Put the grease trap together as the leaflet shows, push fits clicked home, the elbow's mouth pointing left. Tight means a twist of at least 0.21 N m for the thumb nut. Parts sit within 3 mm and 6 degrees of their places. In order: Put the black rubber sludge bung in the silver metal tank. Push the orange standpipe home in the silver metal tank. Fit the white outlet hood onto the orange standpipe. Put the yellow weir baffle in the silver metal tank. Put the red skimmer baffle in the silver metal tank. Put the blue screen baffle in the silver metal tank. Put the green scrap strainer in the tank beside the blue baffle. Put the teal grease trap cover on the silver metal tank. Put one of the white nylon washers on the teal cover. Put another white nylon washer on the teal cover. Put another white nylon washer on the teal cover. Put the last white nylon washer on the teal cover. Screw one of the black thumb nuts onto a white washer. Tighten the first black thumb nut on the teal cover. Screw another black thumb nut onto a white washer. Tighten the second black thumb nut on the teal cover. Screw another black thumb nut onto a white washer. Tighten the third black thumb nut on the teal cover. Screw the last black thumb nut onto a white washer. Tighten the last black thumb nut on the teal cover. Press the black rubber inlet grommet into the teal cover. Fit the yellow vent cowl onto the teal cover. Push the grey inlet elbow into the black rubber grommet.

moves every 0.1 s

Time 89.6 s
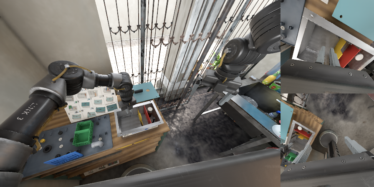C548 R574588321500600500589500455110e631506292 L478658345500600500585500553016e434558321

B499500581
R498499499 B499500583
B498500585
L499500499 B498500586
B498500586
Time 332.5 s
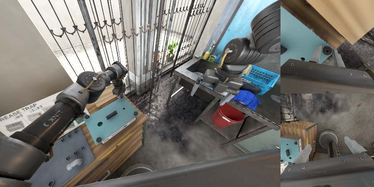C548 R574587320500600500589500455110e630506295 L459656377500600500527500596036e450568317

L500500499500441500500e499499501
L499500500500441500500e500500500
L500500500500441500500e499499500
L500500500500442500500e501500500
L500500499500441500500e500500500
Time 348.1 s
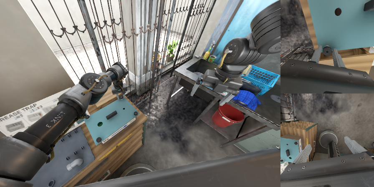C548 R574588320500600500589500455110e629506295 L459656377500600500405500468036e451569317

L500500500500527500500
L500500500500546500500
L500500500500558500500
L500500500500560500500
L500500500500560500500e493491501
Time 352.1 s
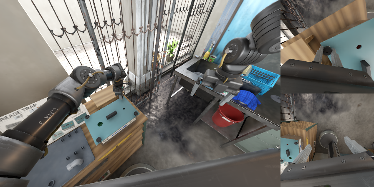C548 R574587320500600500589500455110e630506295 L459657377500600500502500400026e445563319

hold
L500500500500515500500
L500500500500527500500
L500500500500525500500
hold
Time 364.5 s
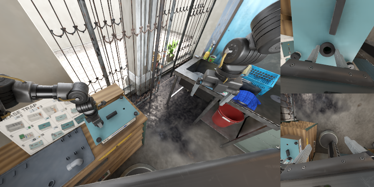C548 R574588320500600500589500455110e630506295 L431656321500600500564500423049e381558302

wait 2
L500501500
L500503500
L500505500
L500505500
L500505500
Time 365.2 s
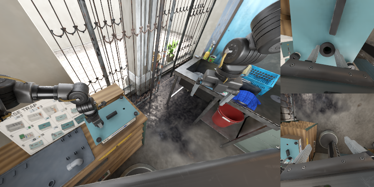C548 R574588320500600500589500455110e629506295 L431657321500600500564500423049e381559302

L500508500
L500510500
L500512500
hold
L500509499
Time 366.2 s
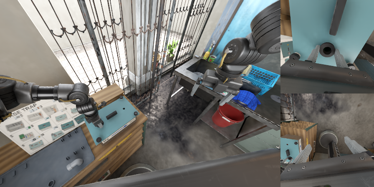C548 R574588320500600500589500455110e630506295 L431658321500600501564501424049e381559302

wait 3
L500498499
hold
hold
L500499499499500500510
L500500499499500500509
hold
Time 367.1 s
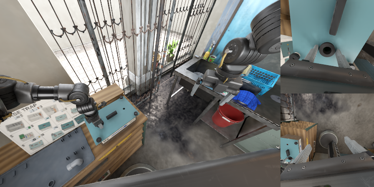C548 R574588320500600500589500455110e629506295 L431658321500600500564500424059e381560302

L500500500
hold
hold
hold
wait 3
L499490499
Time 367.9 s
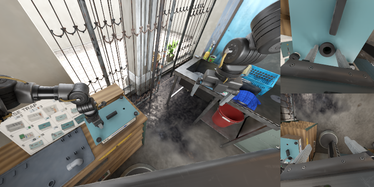C548 R574588320500600500589500455110e630506295 L431658321500600500564500424058e381560302

L497480498500499500481
L485474491501495500500
L472477481500491500500
L458489472500486500500
L452503468500484499500e458499460
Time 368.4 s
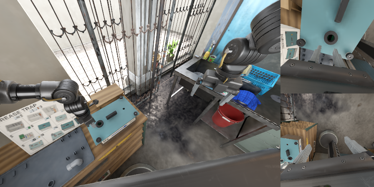C548 R574588320500600500589500455110e629506295 L421648315500600500572501431039e370553295

L448513466500483500500
L449513466500483500500
L449513466499482500500
L450513466499483500500
L450513466500483500500
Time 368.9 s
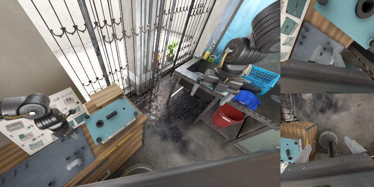C548 R574587320500600500589500455110e630506295 L397654298500600500589500454039e352556270

L449513465500483500500
L448513466500482500500
L449514466500483500500e483500442
L449513467500483500500
L450513467500483501500
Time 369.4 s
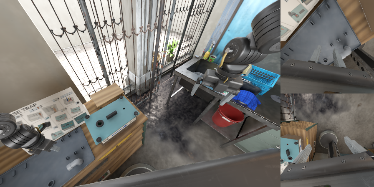C548 R574587320500600500589500455110e630506295 L373661282501600500598499481039e342558241

L450513467500483501500
L450513466500483500500
L449513466500482500500
L448513466500482500500
L449513467500483501500
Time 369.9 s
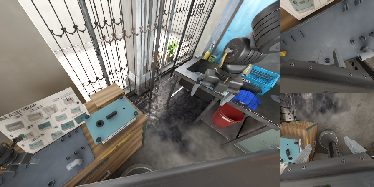C548 R574587320500600500589500455110e630506295 L349667265500600500599500511039e340558219

L449512466500483500500
L450512467500483500500
L449513466500483500500
L449513466500483501500
L449513467500483501500
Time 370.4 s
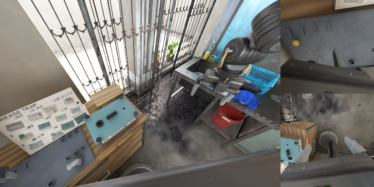C548 R574587320500600500589500455110e630506295 L324673249501600500592499538039e341557211

L451512468500483501500
L452512469500484501500
L459511472500486501500
L466509477500488501500
L476506484500491500500
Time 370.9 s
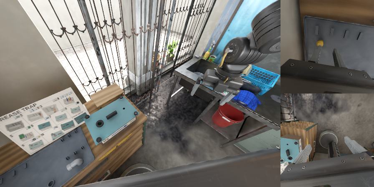C548 R574587320500600500589500455110e630506295 L303679235500600500580500560039e341561216

L483504489500494500500
L492502495
L497501498
hold
hold
hold
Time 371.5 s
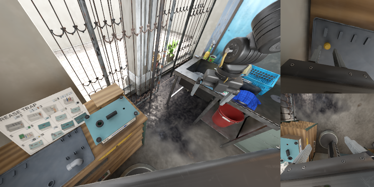C548 R574587320500600500589500455110e630506295 L299680232500600500577500564039e341563219

L500505500
L500511500
L501516499
L501517499
L501515500
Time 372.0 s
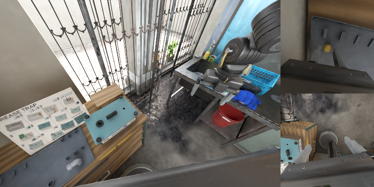C548 R574587320500600500589500455110e630506295 L299686231500600500577500564039e341566222

L500512500e503511502
hold
L500502499
hold
L500500500500500500461
L500500500
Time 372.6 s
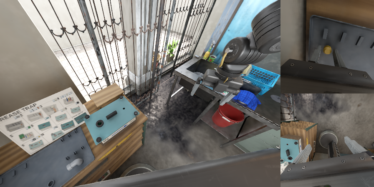C548 R574587320500600500589500455110e630506295 L299688232500600500577500564039e342570223

hold
hold
hold
hold
L501490501
L503479503500499500500
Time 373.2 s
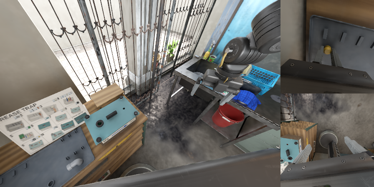C548 R574587320500600500589500455110e630506295 L299687232500600500577500564024e342569222

L512467508500497500500
L524463516500496500500
L537467525500494500500
L545475531500493500500
L549481534500491499500
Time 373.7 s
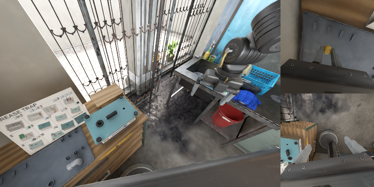C548 R574587320500600500589500455110e629506295 L311673241499600500572501570024e341556211

L549483535500491499500
L550483535500491499500
L550483534500491499500
L549483534500491499500
L550484535500491499500
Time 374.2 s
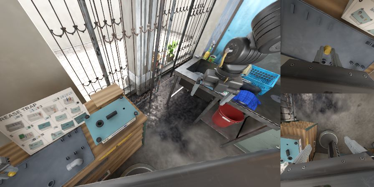C548 R574587320500600500589500455110e630506295 L335664257500600500560500580024e341555210

L550484535500492500500
L550485535500492500500
L550485535500492500500
L550486535500491499500
L550486535500491499500e501506546
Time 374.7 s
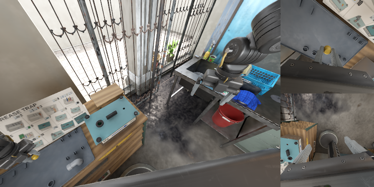C548 R574587320500600500589500455110e630506295 L359657274499600501548500587024e340559224

L550486534499491499500
L550486536499491500500
L551488535499491500500
L552488535500491500500e515497563
L551488535500491500500e519487565
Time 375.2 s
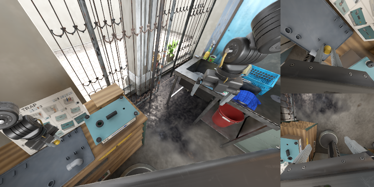C548 R574587320500600500589500455110e630506295 L383651291500600500535500594024e344561250

L551488535500491499500e525478567
L551489535500491499500e530480565
Re500501500 L550489535500491500500e535480562
L550490535500491500500e539486557
L551490535500491500500e541489553
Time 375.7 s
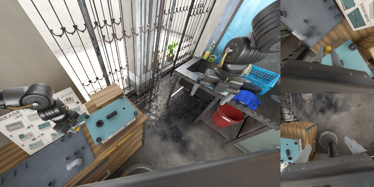C548 R574587320500600500589500455110e629506295 L407645308500600500520500598024e359551281

L550491534500491499500e542493546
L551491535500491499500e545494543
L551492535500491499500e550486541
L551492535500491500500e552485538
L551492536501491500500
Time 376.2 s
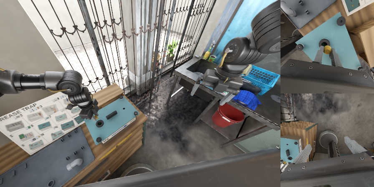C548 R574587320500600500589500455110e630506295 L431641325500600500505500600024e381546303

L551493535500491500500
L551493535500491500500
L550494535500491500500
L550497534501492500500e555495519
L547506532501492500500e558498516
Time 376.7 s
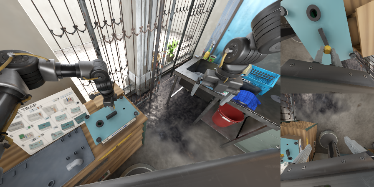C548 R574587320500600500589500455110e630506295 L455639342500600499490501600024e407545315

L541517529501493500500e552506512
L529527521501495500500
L515532512501497500500
L505528505
L500522501
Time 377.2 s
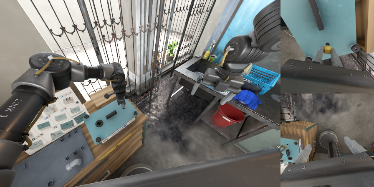C548 R574586320500600500589500455110e629506294 L468649352500600500482500598024e424551319

L499511500
hold
hold
hold
hold
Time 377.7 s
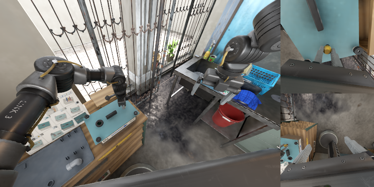C548 R574586320500600500589500455110e629506295 L468652352500600500483500598024e425554319

Re500497502 L499503500
L499505500
L499507499
L499507499
L499505500
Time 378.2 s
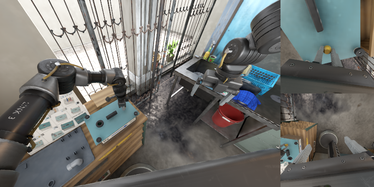C548 R574588320500600500589500455110e629506295 L468655352500600500483500598024e425556319

hold
L500500500
hold
hold
L500501500
L500503500
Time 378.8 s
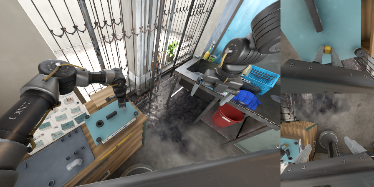C548 R574587320500600500589500455110e629506295 L468656352500600500483500598024e425557319

L500505500
L500505500
L500505499
L500506499
L500508499
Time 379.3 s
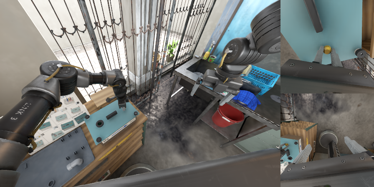C548 R574587320500600500589500455110e629506296 L468657352500600501483499598024e426558319

L500510499
hold
L500507499
L500505499
L500503499
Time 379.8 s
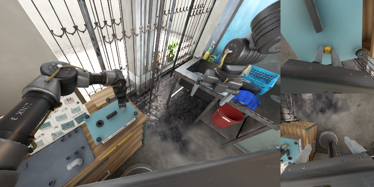C548 R574588320500600500589500455110e629506296 L468657352500600501483499598024e426558320

L500501499
L500499499
L500498499
hold
hold
L500499499500500500510
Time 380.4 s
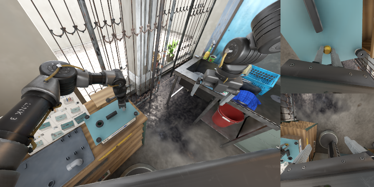C548 R574587320500600500589500455110e630506295 L468657352500600500483500598024e425558319

hold
hold
hold
hold
hold
hold
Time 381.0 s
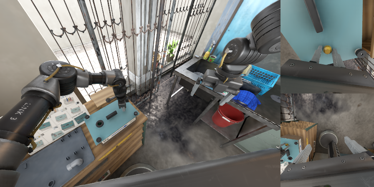C548 R574587320500600500589500455110e630506295 L468657352500600500483500598034e425558319

L500491500
L499482499500500500508
L494469493500499500500
L488465484500497500500
L478471472500495500500e462476494
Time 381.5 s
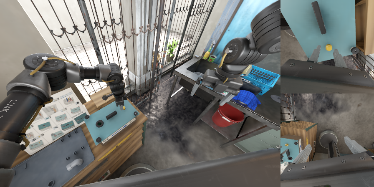C548 R574588320500600500589500455110e629506295 L465646348500600501480499598042e420551318

L469483462499493499500e455485489
L463493456499492500500e450492487
L463498454499491500500e452499485
L464499455500492500500e456498484
L464503454499492500500
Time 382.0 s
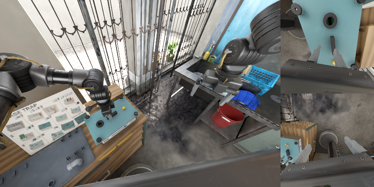C548 R574588320500600500589500455110e630507295 L448644327500600501468499595042e398548312

L464504454499492500500
L464506454499491500500
L464507454499491500500
L464509455499492500500
L464510455499492500500
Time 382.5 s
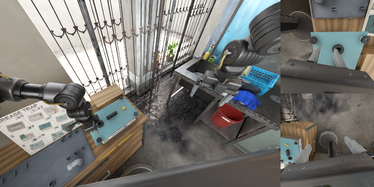C548 R574589320500600500589500455110e630507296 L431647305500600500455500589042e379551301

L465512455500492500500
L465513456500492500500e465511468
L466515456500492500500
L465517457499492500500
L467518457499493500500
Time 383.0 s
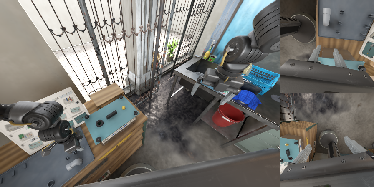C548 R574586320500600500589500455110e629506295 L415652284500600500443500582042e361556285

L468522460500493500500
L472524465500494500500
L479528474500495501500
L488528485500497501500
L495524494
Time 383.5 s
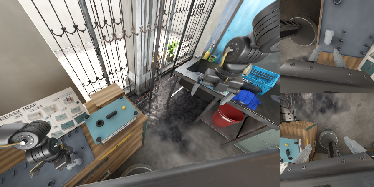C548 R574586320500600500589500455110e630506295 L405665271500600500437500577042e351566266

L498517498
L499509499
Le500499499
hold
hold
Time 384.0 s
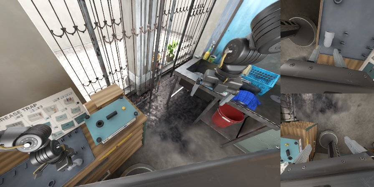C548 R574588320500600500589500455110e630506295 L404669271500600500437500577042e350569264

hold
L500505501
L500511500500499500500
L500517500
L500519499500499499500
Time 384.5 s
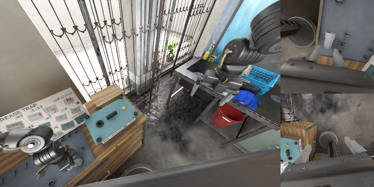C548 R574588320500600500589500455110e630506295 L404674271500600500436500577042e351572264

L499520500500499500500
L499519500
L500516500500499500500
L500512500
hold
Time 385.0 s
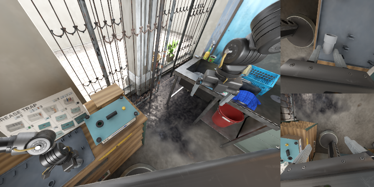C548 R574588320500600500589500455110e630506295 L404681270500600500435500576042e351577263

hold
hold
L501500500500499500460
L501500500500500500460
L500500500500500500460
L500500499500500500471
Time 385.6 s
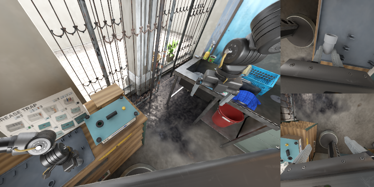C548 R574588320500600500589500455110e630506295 L404682270500600500435500576028e352577263

hold
hold
L500500500
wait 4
L500491500
L500480500
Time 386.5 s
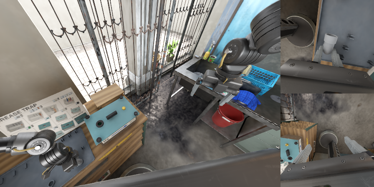C548 R574588320500600500589500455110e630506295 L404680270500600500434500576028e352577263

L502464503e496477506
L504453507e499469513
L509447516e505465524
L513449525e510463532
L518454534e518465539
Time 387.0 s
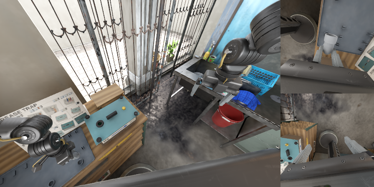C548 R574588320500600500589500455110e630506296 L408658277500600500434500575028e352563270

L521460540500501500500e522465539
L525466545
L526470548
L527476549
L528481550
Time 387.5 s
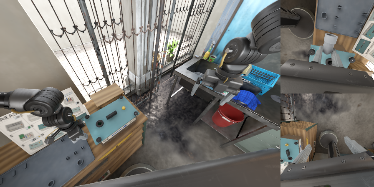C548 R574587320500600500589500455110e629506295 L419642299500600500435500576028e364548288

L528487550
L527492549500501500500
L523498542e529495524
L519503534
L511508521
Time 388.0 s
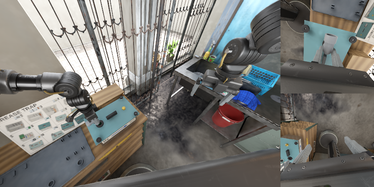C548 R574588320500600500589500455110e629506295 L430641320500600499436500577028e378545300

L504512508
L500509501
hold
hold
hold
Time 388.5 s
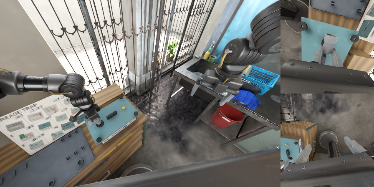C548 R574588320500600500589500455110e630506295 L431644321500600500436500577028e380548302

hold
L500502500
L500505500
L500507500
L500506500
